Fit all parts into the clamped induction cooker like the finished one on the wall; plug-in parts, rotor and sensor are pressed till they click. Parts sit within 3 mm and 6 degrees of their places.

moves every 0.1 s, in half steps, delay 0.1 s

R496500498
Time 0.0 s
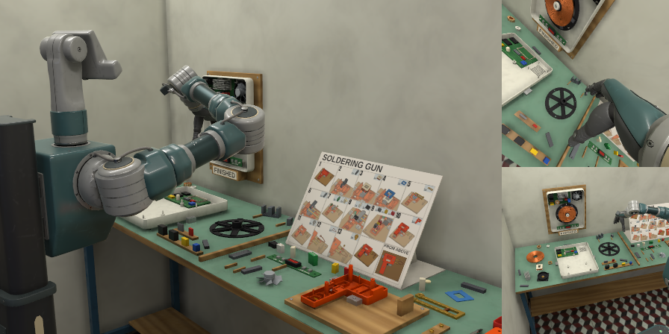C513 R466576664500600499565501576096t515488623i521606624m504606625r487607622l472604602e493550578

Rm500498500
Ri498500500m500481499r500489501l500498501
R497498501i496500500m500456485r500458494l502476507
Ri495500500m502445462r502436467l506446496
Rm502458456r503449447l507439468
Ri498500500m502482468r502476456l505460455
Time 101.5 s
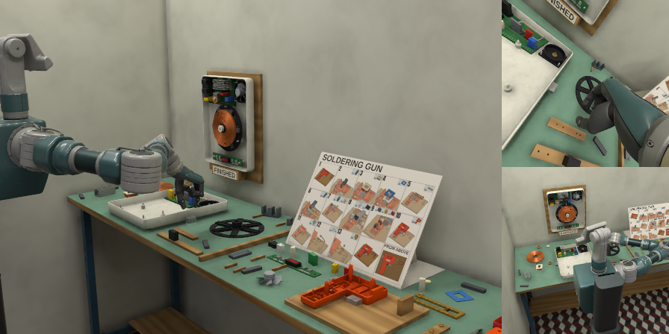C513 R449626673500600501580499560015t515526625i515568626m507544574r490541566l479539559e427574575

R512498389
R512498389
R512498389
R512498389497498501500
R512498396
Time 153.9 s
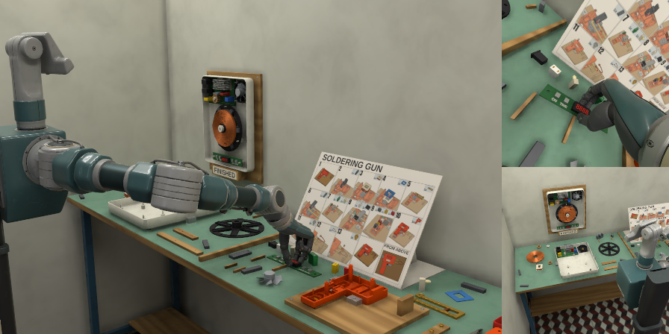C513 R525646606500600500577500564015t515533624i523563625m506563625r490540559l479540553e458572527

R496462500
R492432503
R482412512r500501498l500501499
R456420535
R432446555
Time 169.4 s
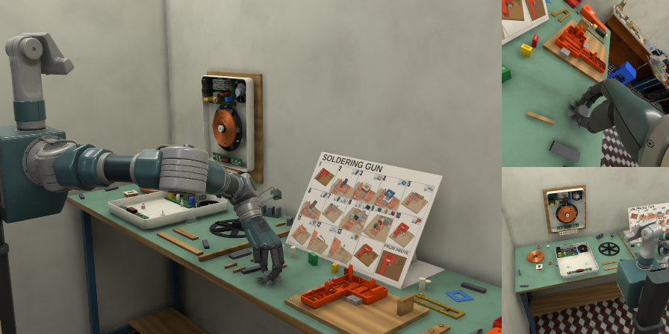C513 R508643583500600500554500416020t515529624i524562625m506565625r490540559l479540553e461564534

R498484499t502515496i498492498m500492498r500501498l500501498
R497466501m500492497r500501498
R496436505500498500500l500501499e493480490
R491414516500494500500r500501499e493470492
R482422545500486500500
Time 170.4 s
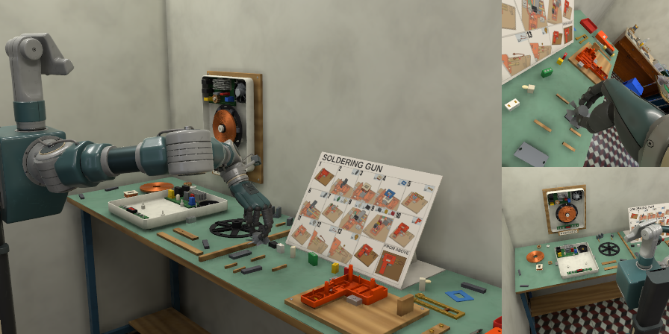C513 R499624608500600500575500434020t515528624i524562626m506565625r490543556l478541551e465556545

R461498605500466500500
R461498605500466500500e515486575
R461498605502466501500e510486575
R464498604503466499500
R464498604501468498500
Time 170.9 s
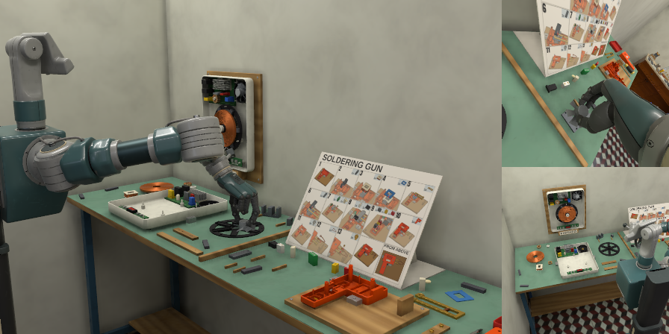C513 R490624635500600500592500460020t515528624i524562626m506565625r489543556l478541551e468552565

R464498604500468500500
R463498606500466500500
R462498604502466501500t502517495
R462498604501466498500t502518495i498491497m500492497
R464498604501466498500
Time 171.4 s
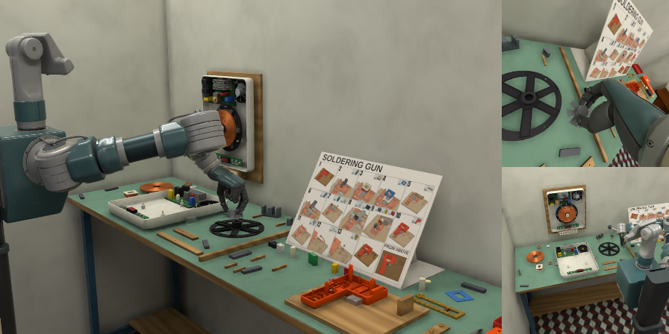C513 R481624662500600499599500489020t515528624i524562626m506565625r489543556l478541551e467552586

R463500606501466498500
R464500604502466501500
R462498604502466501500
R463498602500468500500e473502571
R464498604501468498500
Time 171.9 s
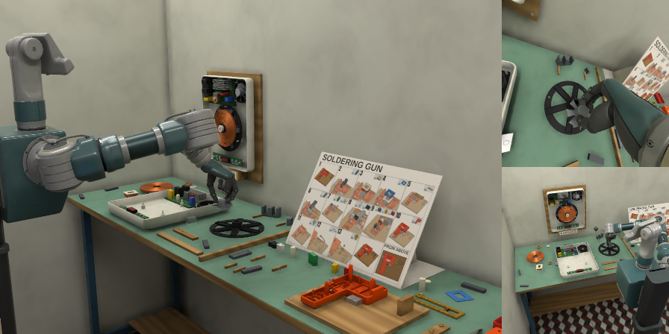C513 R472624690500600499598500520020t515528624i524562626m506565625r489543556l478541551e461554605

R464496604501466498500
R464498604503466499500
R464498604503466499500
R464500604502466501500
R463502602500468500500
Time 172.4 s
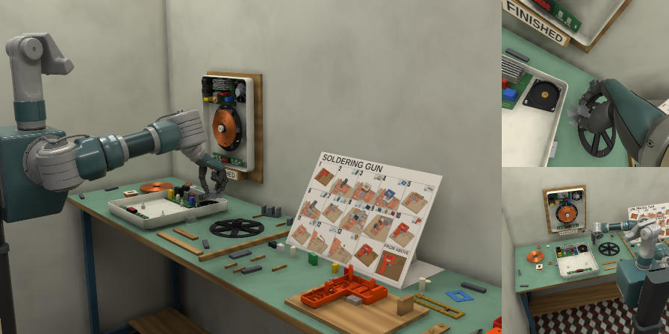C513 R462624718500600500587500549020t515528624i524562626m506565625r489543556l478541551e451558624

R467510593501470498500e451552566
R471518579503474499500e456564555
R484530545503486499500e473560532
R495532515e486546511
R501522498e498532504
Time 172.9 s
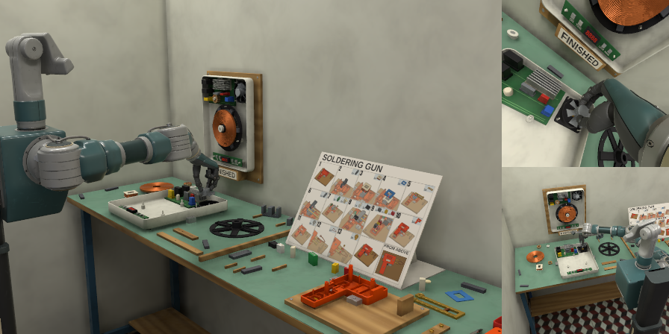C513 R456629734500600500577500563020t515528624i524562626m506565625r489543556l478541551e442570635

hold
hold
hold
hold
hold
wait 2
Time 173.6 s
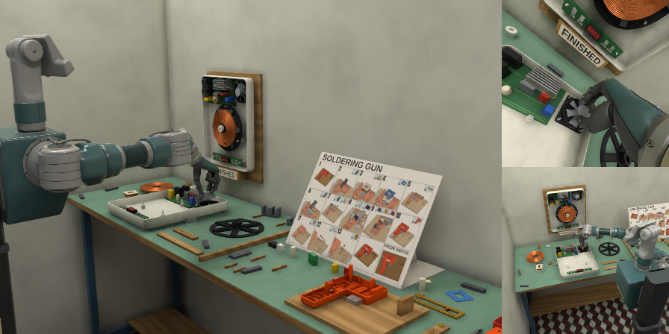C513 R457630734500600500578499563020t515528624i524562626m506565625r489543556l478541551e442572634

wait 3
R499498497
hold
R499498497
hold
hold
R506508501499504502500
R512518503497508503500e481524513
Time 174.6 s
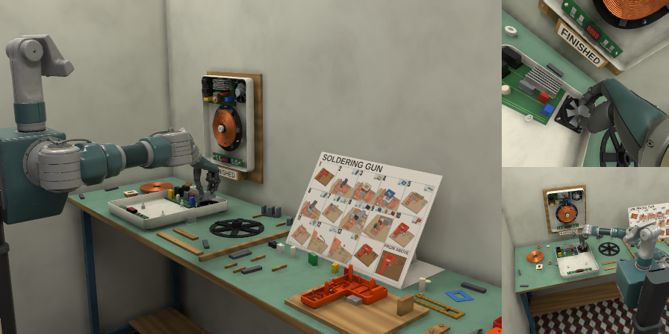C513 R457630734500600500578499563020t515528624i524562626m506565625r489543556l478541551e442572634

R512524503497508503500e480530515
R506522501499506502500e486526511
R503512499
hold
hold
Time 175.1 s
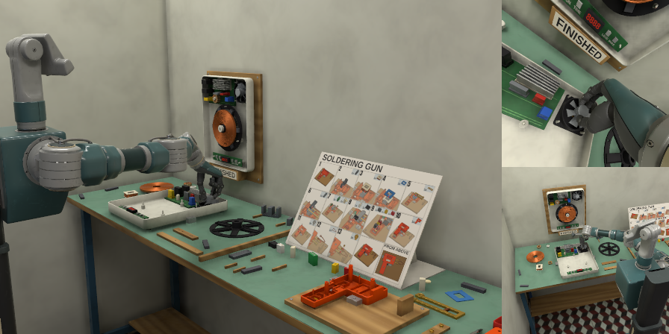C513 R460635734498600499581502559020t515528624i524562626m506565625r489543556l478541551e439577636

hold
R498502499
R498508499
R498512499
R498512499
R499512497
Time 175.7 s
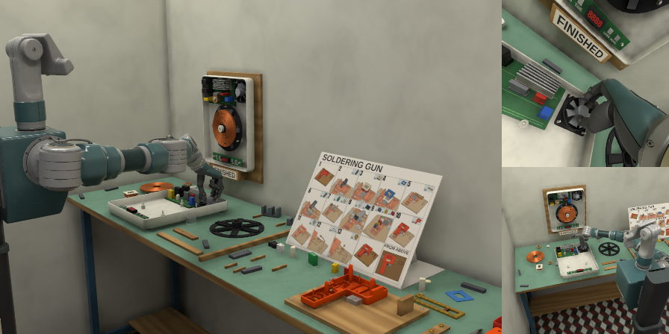C513 R460637735498600499581502559020t515528624i524562626m506565625r489543556l478541551e439578637

R499510497
hold
hold
R499508497t502523493i498489497m500490496
R499514497t504535485i497483493m500484492r500499501
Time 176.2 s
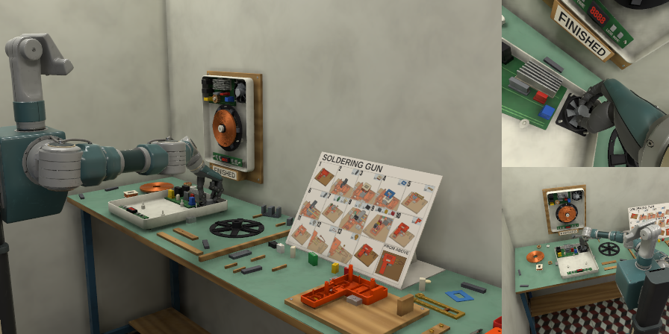C513 R459639735499600499581502559020t515528624i524562625m506564625r489543556l478541551e439579637

R499524497t505541481i497480492m499481491r500500501
R501534498497500501500t505541480i497479491m499481491
R501540498r500501500
R499542497i495481492r500500499
R499542497
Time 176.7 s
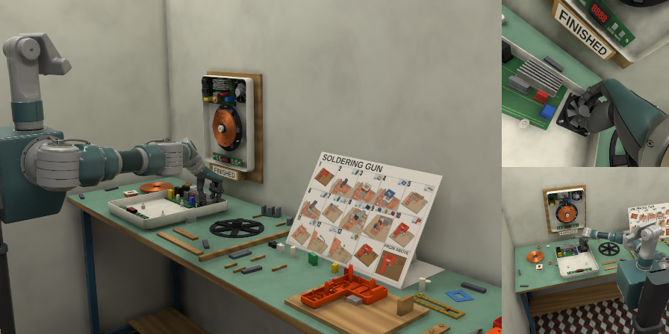C513 R459640735499600500581501559017t516528624i526559624m506563623r490543556l478541551e437580638

hold
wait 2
R502530495
R501518494
R501508494
R501500494
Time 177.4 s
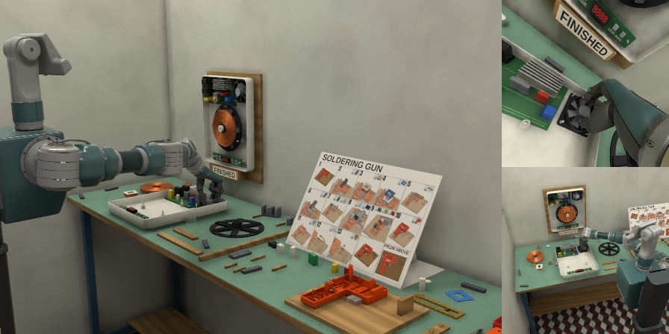C513 R459639735499600499581502559018t515528624i523560624m506563624r490543556l478541551e438579637

R501498494
hold
hold
Rt503529489i498487495m500488495
Rt500507498i500497499m500497499
